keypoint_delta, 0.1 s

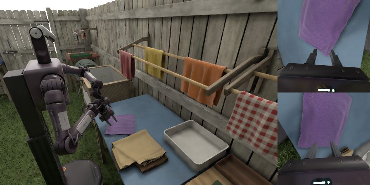R -209 717 927, 43 89 13, 84 -45 31, 44. L -270 719 1095, 43 89 12, -84 45 -31, 44. Base. Camera 811, 0 44 90, 100 1 0

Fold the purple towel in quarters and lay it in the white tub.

R527493501490501499487507511 L511492491488502499485509512 B500500500
